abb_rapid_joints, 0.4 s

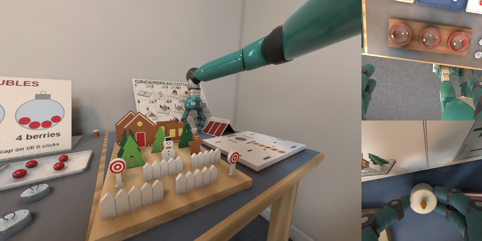R joints 104 79 -80 73 -81 80 -59, 596 -416 32, 0 0 -100, -22 -98 0, 28, tips 0 -22 145, 12 23 146, -12 22 146. L joints 127 104 -57 120 -55 113 -35, 355 323 296, 0 0 -100, 0 -100 0, 126, tips 0 75 145, 12 -74 147, -12 -74 147. Torso joints 350. Base. Head -34 10. Camera 168 -52 168, 81 -55 -18, -56 -83 0
T_ROB_R: MoveAbsJ [103.9,78.7,-80.1,73.1,-81.2,80.4,-59.4], vmax, fine, tool0;
T_ROB_R: g_MoveTo 27.7;
T_ROB_R: Set_thumb [0.0,-22.1,144.8];
T_ROB_R: Set_index [11.5,23.1,146.5];
T_ROB_R: Set_middle [-11.5,22.4,146.3];
T_ROB_L: MoveAbsJ [127.3,103.6,-56.8,119.7,-54.8,113.3,-35.0], vmax, fine, tool0;
T_ROB_L: g_MoveTo 126.1;
T_ROB_L: Set_thumb [0.0,75.1,145.4];
T_ROB_L: Set_index [11.5,-74.1,146.5];
T_ROB_L: Set_middle [-11.5,-74.1,146.5];
Set_torso [350.2];
Set_base [0.0,0.0,0.0];
Set_head [-34.3,10.1];

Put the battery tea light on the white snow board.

T_ROB_R: MoveAbsJ [103.7,86.6,-79.3,83.1,-80.5,80.8,-48.7], vmax, fine, tool0;
T_ROB_R: g_MoveTo 13.1;
T_ROB_R: Set_thumb [0.0,6.3,131.0];
T_ROB_R: Set_index [11.5,-0.4,137.6];
T_ROB_R: Set_middle [-11.5,-0.2,137.5];
Set_head [-34.4,10.2];
